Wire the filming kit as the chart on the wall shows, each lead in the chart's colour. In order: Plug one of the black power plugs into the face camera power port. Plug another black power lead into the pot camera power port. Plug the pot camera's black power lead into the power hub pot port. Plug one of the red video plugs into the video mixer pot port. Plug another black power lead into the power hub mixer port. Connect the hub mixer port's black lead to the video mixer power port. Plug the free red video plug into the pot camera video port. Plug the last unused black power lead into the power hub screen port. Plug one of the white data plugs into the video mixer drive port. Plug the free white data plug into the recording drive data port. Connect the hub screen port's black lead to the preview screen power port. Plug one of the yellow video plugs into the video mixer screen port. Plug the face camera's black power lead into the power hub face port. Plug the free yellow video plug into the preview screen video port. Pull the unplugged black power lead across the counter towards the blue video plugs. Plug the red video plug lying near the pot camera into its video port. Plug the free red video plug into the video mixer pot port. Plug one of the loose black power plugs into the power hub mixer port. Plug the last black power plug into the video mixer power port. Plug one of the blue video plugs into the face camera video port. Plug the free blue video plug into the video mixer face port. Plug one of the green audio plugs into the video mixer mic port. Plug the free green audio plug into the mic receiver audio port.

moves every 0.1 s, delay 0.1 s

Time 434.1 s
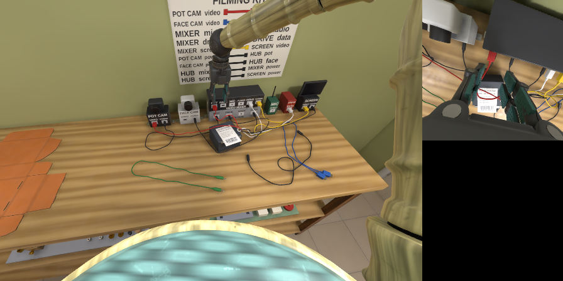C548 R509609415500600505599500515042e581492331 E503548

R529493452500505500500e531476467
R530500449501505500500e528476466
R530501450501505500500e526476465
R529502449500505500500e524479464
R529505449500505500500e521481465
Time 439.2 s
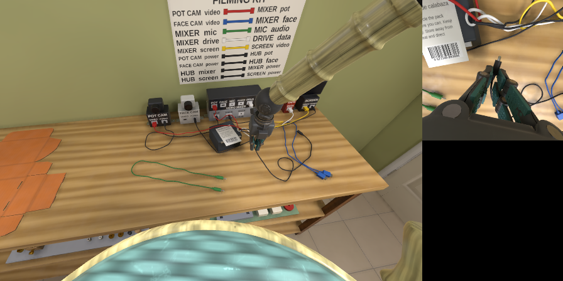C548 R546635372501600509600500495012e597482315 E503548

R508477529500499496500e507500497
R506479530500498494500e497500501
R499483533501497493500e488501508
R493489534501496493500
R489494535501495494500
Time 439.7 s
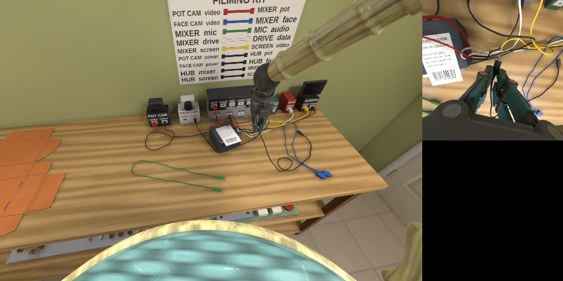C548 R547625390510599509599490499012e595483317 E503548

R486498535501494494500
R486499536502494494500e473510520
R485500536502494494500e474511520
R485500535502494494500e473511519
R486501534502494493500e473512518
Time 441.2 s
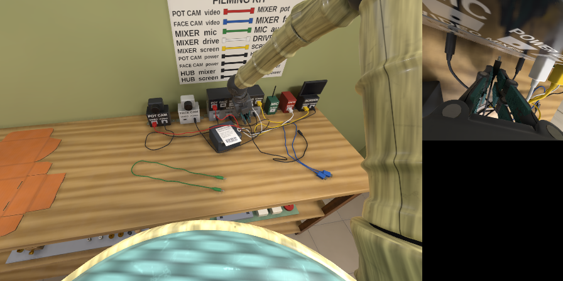C548 R544648421531593517593466515012e568504342 E503548

hold
hold
hold
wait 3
R501500499
hold
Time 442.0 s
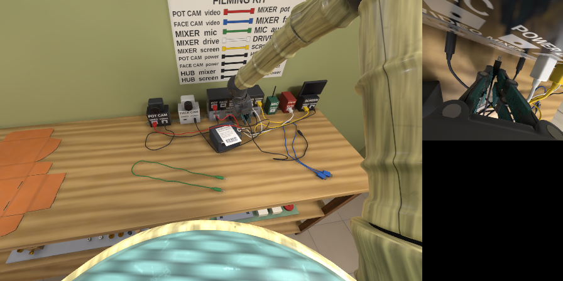C548 R544648421531593517593466515012e568504342 E503548

hold
hold
R496501500500500499500
R492502499
R492502499
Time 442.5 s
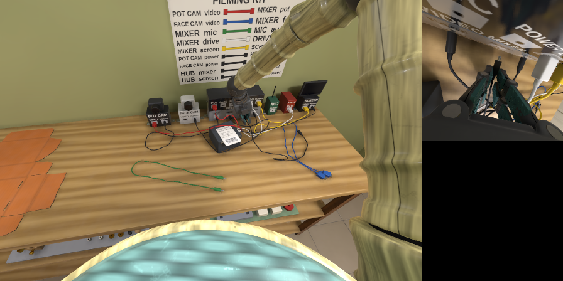C548 R542649421532593517593465515012e566504343 E503548

R495501500
R498501503
R499500505
R498500505
R498499505
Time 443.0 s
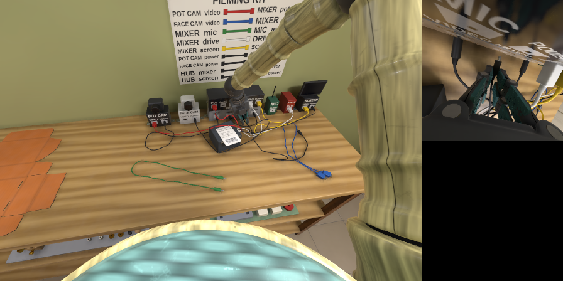C548 R541649422532593517593466515012e565506344 E503548

R499499504
R499500504
R499500504
R499499504e504504502
R499499505e504504502
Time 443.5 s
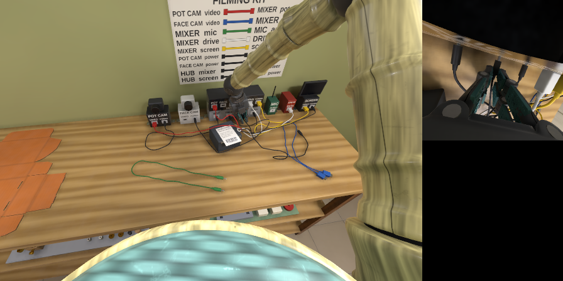C548 R540649424532593516593465515012e565507345 E503548

R499499507
R499499508
R499499508
hold
R499500507
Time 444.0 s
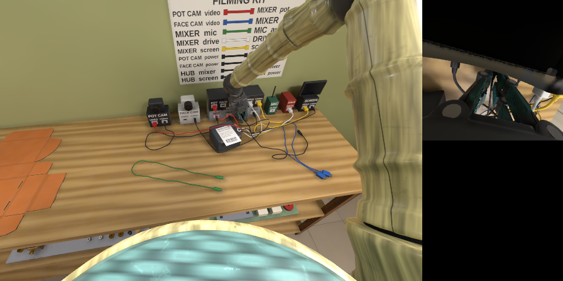C548 R540649426532593515593466515012e566509346 E503548

hold
hold
hold
R500499502
R500499500
R500499499
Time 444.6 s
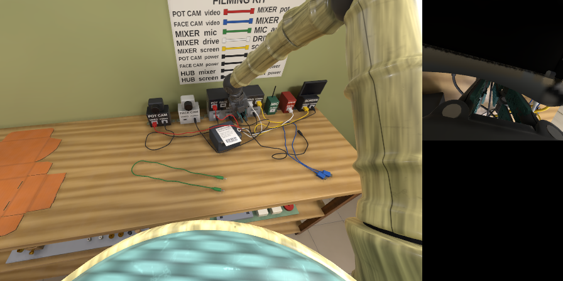C548 R540649426532593516593465515012e565508345 E503548

R500499498
hold
hold
R500499499
hold
hold
hold
R500499500
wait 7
R500500500500500500510
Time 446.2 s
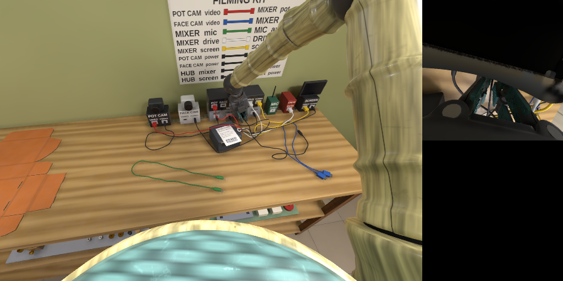C548 R540649426532593517593466515012e565508345 E503548

R500500500500500500509
hold
hold
R499499499
R498493497
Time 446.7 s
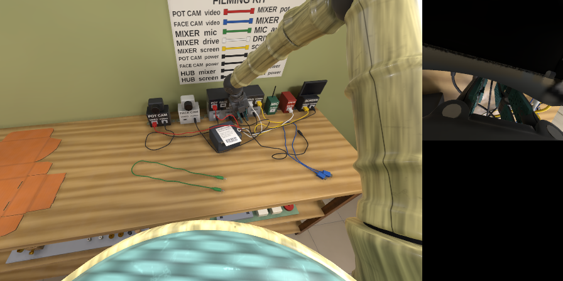C548 R540649426532593517593466515021e565508345 E503548

R496487494
R495484493500500501500
R495483493500500503500
R496485493499500508500
R497486492497500514500e548498490
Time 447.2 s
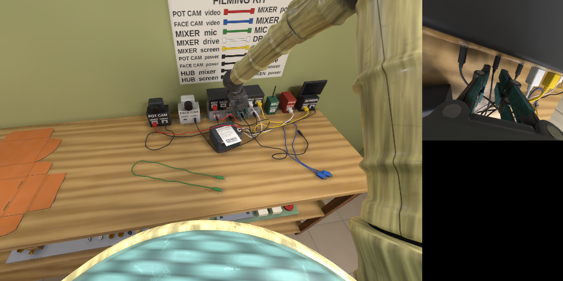C548 R538642423529594517594469515021e570502341 E503548

R499486490497500518500e561503489
R501487489497500519500
R501488489497500515500
R500489490498500510500
R499493494
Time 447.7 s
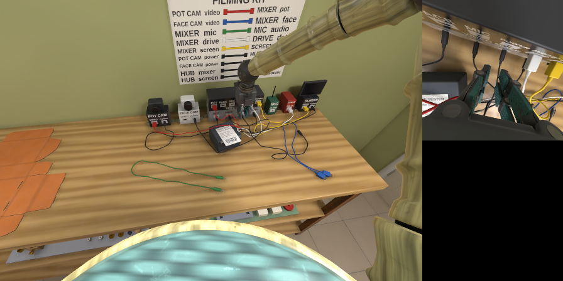C548 R537635418501599512599497516021e596503335 E503548

R499497497
hold
hold
R500500500500500501500
R500499500
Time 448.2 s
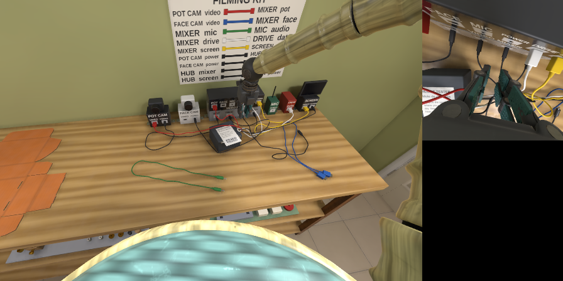C548 R538634417499599511599499516021e597503334 E503548

R503498496500500500521
R509495487
R520493480499499500500
R536492478e533494478
R549494481498499500500e542499476
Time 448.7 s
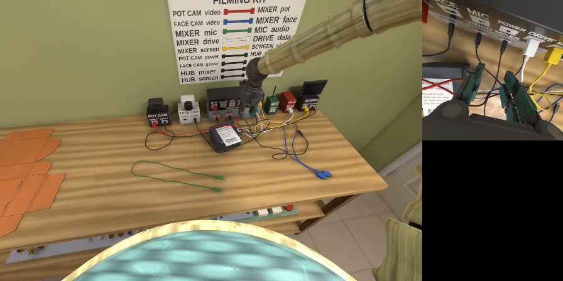C548 R544632411498599511599500517042e606500327 E503548

R555496488498498500500e543504477
R557498494498498499500e540507478
R557500497498498499500e538511480
R558501498498498499500e536512481
R559501499498499499500e533513481
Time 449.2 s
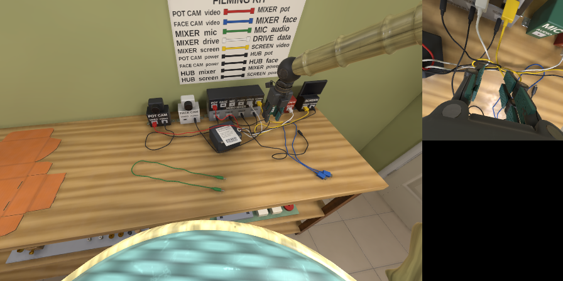C548 R575630406498600508598500520042e628504315 E503548

R558502498498499499500
R557504496498498499500
R554504496498498499500e528514482
R549506494e525515484
R541507495499499499500
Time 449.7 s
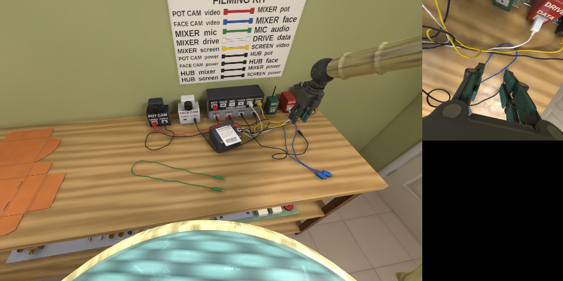C548 R606632405499600505597500523042e644512305 E503548

R531506495
R519503497
R508501498
hold
R499500500499500500500
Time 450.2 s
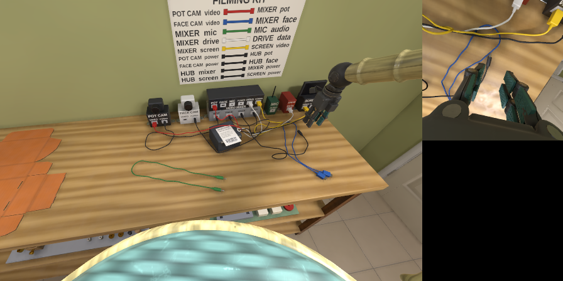C548 R618634403499600504597500524042e648514301 E503548

hold
hold
R497508498502499500484
R496518497503498500500e504508501
R496528495503497500500e505512503
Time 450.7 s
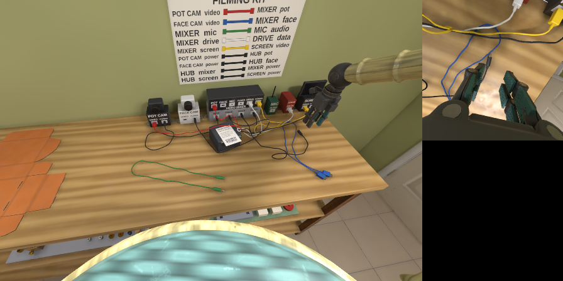C548 R618637402499600505597500525027e649516302 E503548

R496532496503497501500
R497531496502498501500
R498525498502499501500
R498519499
R499512499
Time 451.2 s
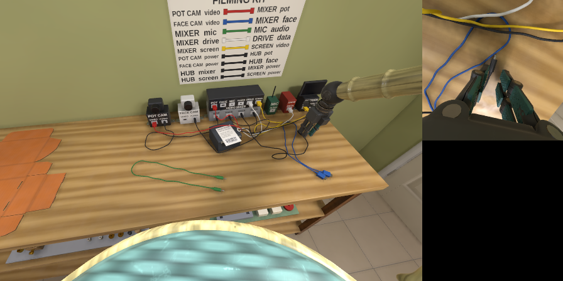C548 R616652401497600509596500529026e649521306 E503548

R499506499
hold
hold
R499501500500500500474
hold
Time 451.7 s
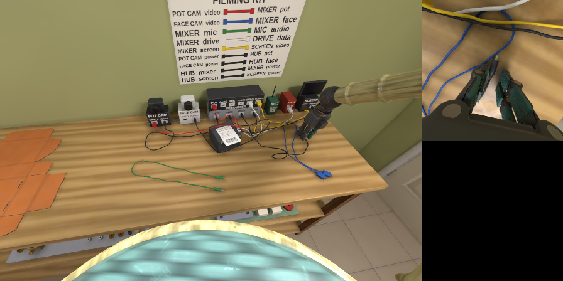C548 R616655401497600509596500529026e649522306 E503548

hold
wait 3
R500500500
hold
hold
R498489498e502496494
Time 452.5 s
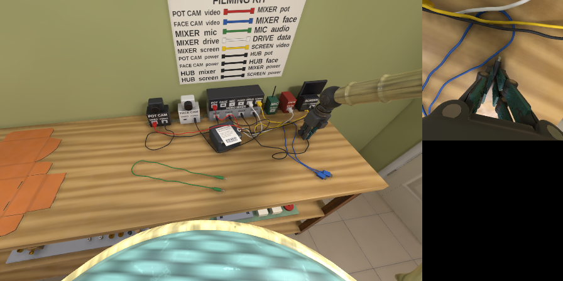C548 R616655401497600509596500529012e649522306 E503548

R493477496e501489490
R479471494500501499500e494481494
R464471494500502499500e486477500
R455474494e481476505
R453477494499502500500e479477507
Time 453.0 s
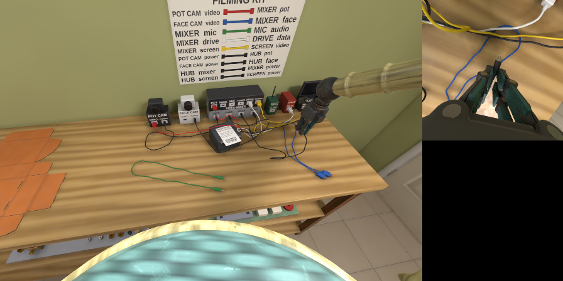C548 R603642398498600510596499527012e644512304 E503548

R453478494499503501500e478478507
R453478494500502501500e477479506
R453476495500502500500e477479505
R453475495500502500500
R455476498500502501500
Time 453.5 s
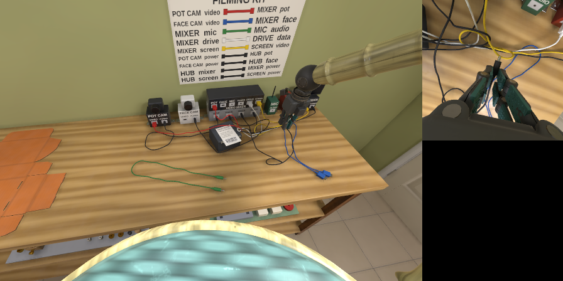C548 R577629395499600510597499522012e631499308 E503548

R456478503500502501500
R454486508500503501500e470490517
R452497514500503500500e467497524
R456506523500502500500
R464511531500502500500
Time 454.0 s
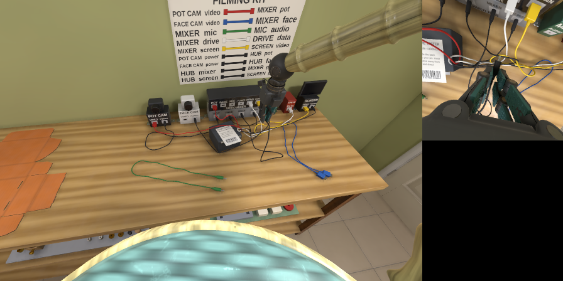C548 R553624401499600509598499518012e613495319 E503548

R474514534
R482514532
R490512525501500501500e491516518
R495509517e497513512
R499505509
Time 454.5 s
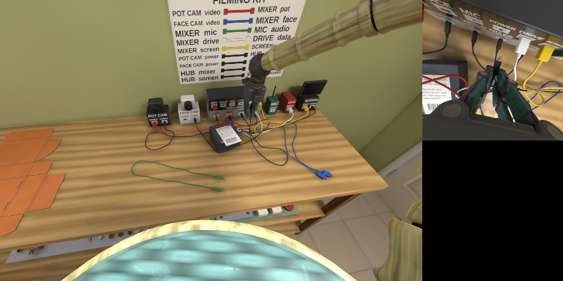C548 R543631415499600509599500517012e603503331 E503548

hold
R500499500
hold
R499499501
R495499506
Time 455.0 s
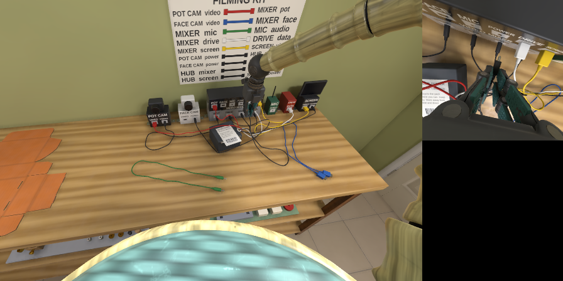C548 R543631416499600509599500517012e603504332 E503548

R491499510
R490500511
R493500510
R496500509
R498499508501500500500
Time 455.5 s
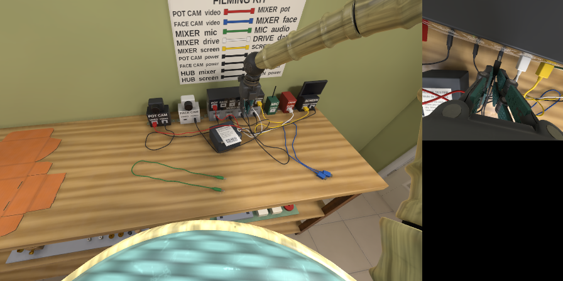C548 R539631422499600509599500517012e599506335 E503548

R498499506
R498499504
R499500503
R499500504
R499500505
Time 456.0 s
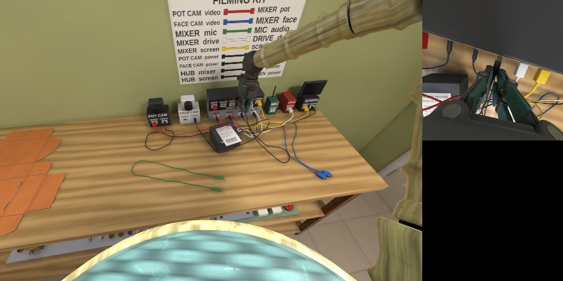C548 R539631424499600509599500517012e597507336 E503548

R499499506
R499499506
R498499507e501505503
R498500508e501505503
R498500509
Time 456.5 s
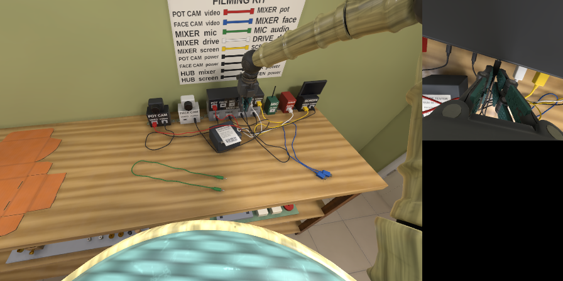C548 R538631426499600508599499516012e597509338 E503548

R498500509
hold
R499499505
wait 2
R499499502
R500499500
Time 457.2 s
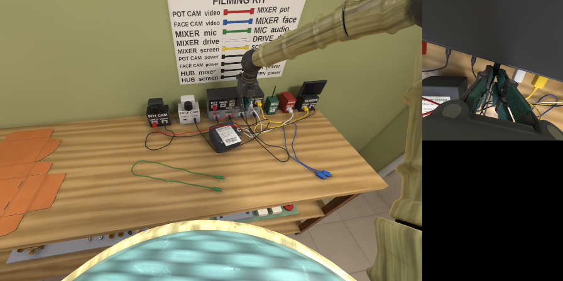C548 R538631427499600508599500516012e597509338 E503548

R500499499
R500499498
hold
hold
R500499499
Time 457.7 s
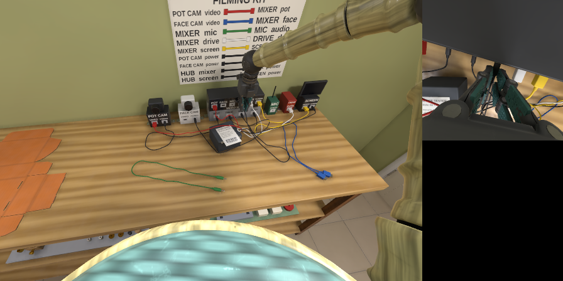C548 R539631426499600510599500517012e597508337 E503548

hold
hold
R500499499
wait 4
R500499499500500500530
hold
hold
R500500500
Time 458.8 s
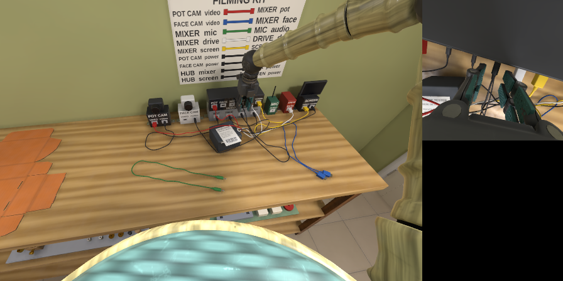C548 R539631426499600510599500517042e598508337 E503548

R500498499
R502489492500502500500
R507480482500507500500
R519481470500518500500
R530486462500529500500e508467470
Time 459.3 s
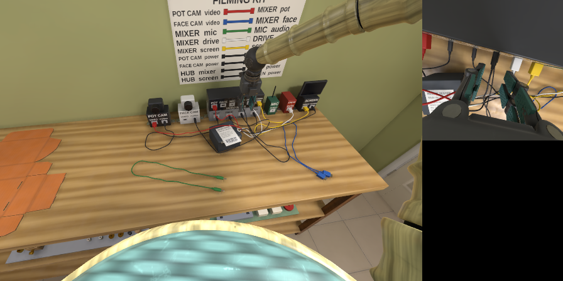C548 R543625419500599510600500503042e599500330 E503548

R536491458499536500500e507466467
R538493456499539501500e502465467
R539495456499540500500e498466468
R539496455499539500500
R539498455499540500500
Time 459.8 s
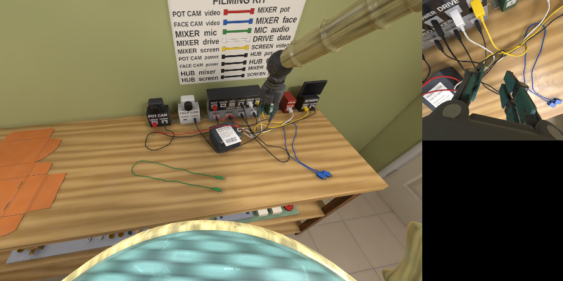C548 R564622395505600508578501437042e601482312 E503548

R540498455499540500500e491473471
R539500456499539500500e492477473
R539502455499540500500e490480476
R539505456499539500500e489483480
R539508456499539500500e489486485
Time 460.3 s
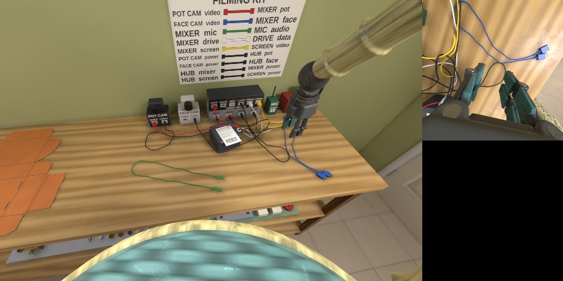C548 R585622371508600502514501401042e596469298 E503548

R538513457499539500500e490491491
R536516459499537500500e492495496
R532518463500533499500e495499501
R528518468500528499500e497501504
R522515475499521500500
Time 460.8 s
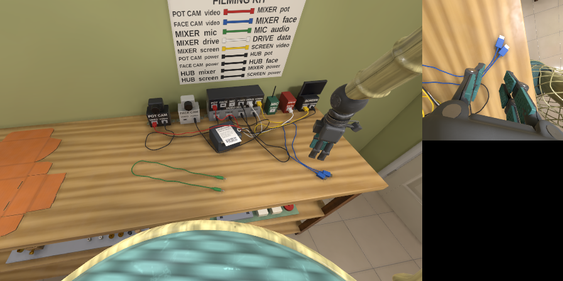C548 R604631350507600497451501413042e594467295 E503548

R515511483499515500500
R507506491500508499500
R502501497500503499500
R499499500
hold
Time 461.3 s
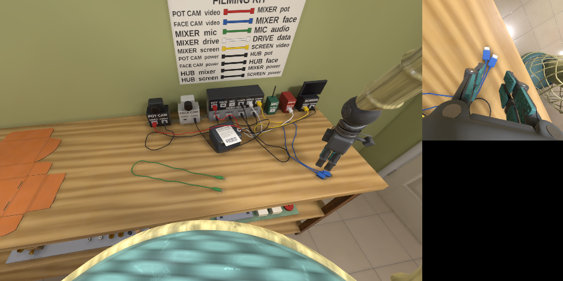C548 R608634346506600496439500421042e594468297 E503548

hold
hold
hold
R499500501
hold
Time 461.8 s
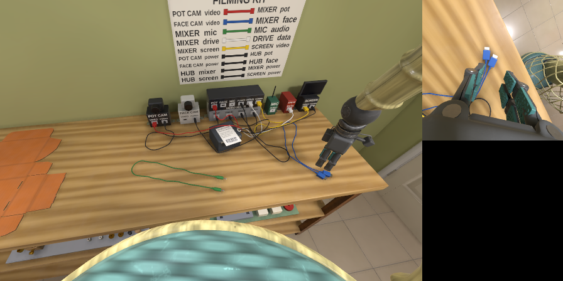C548 R608634346506600495439500421042e594468297 E503548

hold
hold
R501500499500499500490
R511508498501497501500
R522517497501494502500
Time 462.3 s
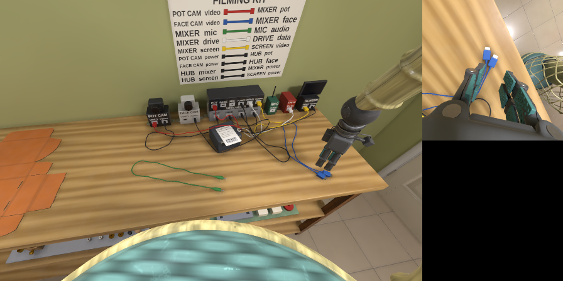C548 R610635346506600496441501420032e597469297 E503548

R532523495502492503500
R535526494502491504500e550522495
R530529494502492503500e546525499
R523530496502493502500e534525506
R512526498e518520511
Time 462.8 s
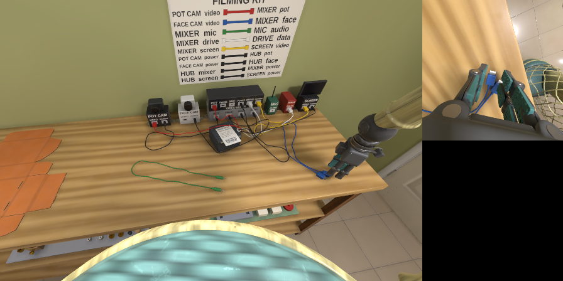C548 R626651343500600500453500412032e619481298 E503548

R504519499
R499510499
hold
hold
hold
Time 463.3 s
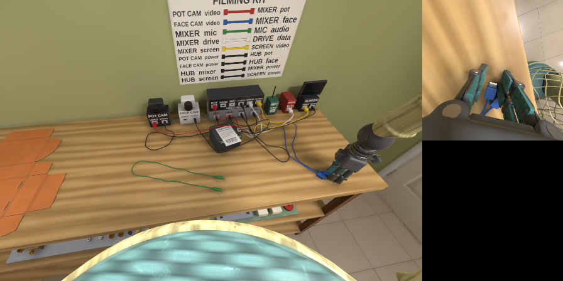C548 R627656343500600500454500411032e621485301 E503548

R500500500500500500468
hold
hold
hold
hold
hold
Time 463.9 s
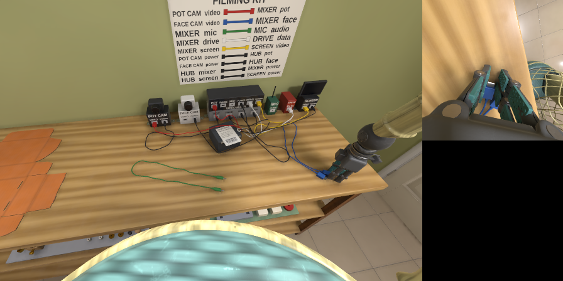C548 R627656343500600500454500411020e621485301 E503548

R510498504
R519497508
R520499509
R515501508
R507501505
